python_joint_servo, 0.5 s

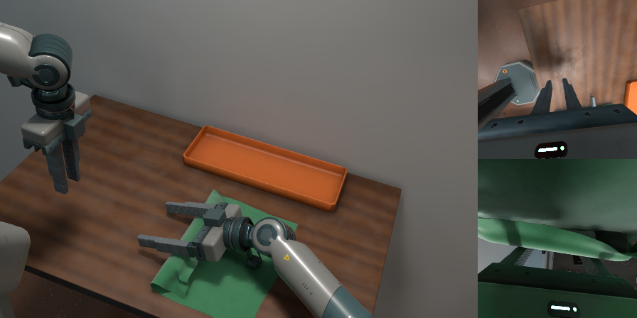R joints 54 36 -65 100 -68 38 -49, 602 41 33, 6 95 -31, -99 8 7, 102. L joints 134 35 -129 115 119 -68 148, 528 194 164, 0 0 -100, 100 -7 0, 28. Torso joints 580. Camera -109 -301 909, 73 19 -66, 32 -94 8
right.servo_j([0.947, 0.629, -1.139, 1.750, -1.179, 0.672, -0.862])
right.gripper.move(0.102)
left.servo_j([2.338, 0.602, -2.252, 2.003, 2.083, -1.187, 2.585])
left.gripper.move(0.028)
torso.move(0.580)

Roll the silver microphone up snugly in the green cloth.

right.servo_j([0.884, 0.774, -1.031, 1.771, -1.042, 0.786, -0.993])
right.gripper.move(0.110)
left.servo_j([2.337, 0.602, -2.252, 2.002, 2.083, -1.187, 2.585])
